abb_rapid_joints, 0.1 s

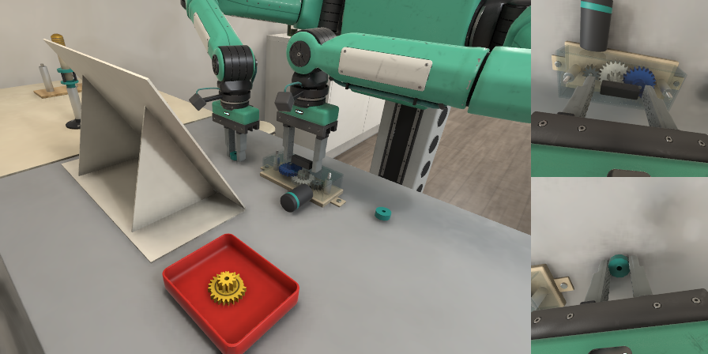R joints 100 34 -114 107 -88 70 -113, 545 -137 16, 0 0 -100, 8 -100 0, 25. L joints 84 26 -88 108 -95 91 86, 513 43 61, 0 0 -100, 7 -100 0, 63. Torso joints 561. Base. Camera 960 406 354, -59 -62 -51, -74 68 3
T_ROB_R: MoveAbsJ [100.0,34.1,-114.2,107.3,-87.7,69.8,-113.3], vmax, fine, tool0;
T_ROB_R: g_MoveTo 25.0;
T_ROB_L: MoveAbsJ [84.1,26.0,-87.6,108.0,-95.2,91.2,85.7], vmax, fine, tool0;
T_ROB_L: g_MoveTo 63.0;
Set_torso [561.4];
Set_base [0.0,0.0,0.0];

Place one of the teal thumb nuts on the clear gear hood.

T_ROB_R: MoveAbsJ [100.5,34.3,-113.8,107.5,-87.2,70.3,-114.4], vmax, fine, tool0;
T_ROB_R: g_MoveTo 0.0;
T_ROB_L: MoveAbsJ [84.7,26.2,-87.2,108.3,-94.5,91.7,85.8], vmax, fine, tool0;
Set_base [0.0,0.1,0.0];
